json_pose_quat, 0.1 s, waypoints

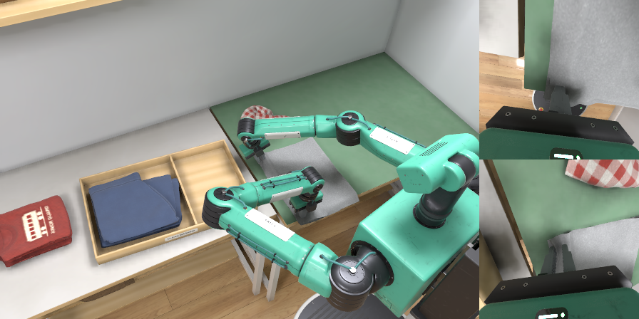R 727 -43 801, -7 -33 -94, -20 -92 34, 14. L 427 4 794, 0 0 -100, -21 -98 0, 0. Base. Camera -106 772 2166, 49 -42 -76, -62 -78 3
{"right": {"position": [0.727, -0.043, 0.801], "rotation": [0.172, 0.980, -0.103, -0.017], "gripper": 0.014}, "left": {"position": [0.427, 0.004, 0.794], "rotation": [0.001, 0.994, -0.106, -0.001], "gripper": 0.000}, "base": [0.000, 0.000, 0.000]}

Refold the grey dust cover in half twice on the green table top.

{"right": {"position": [0.727, -0.036, 0.805], "rotation": [0.168, 0.980, -0.103, -0.013]}, "left": {"position": [0.426, 0.004, 0.792], "rotation": [0.006, 0.994, -0.106, -0.004]}}
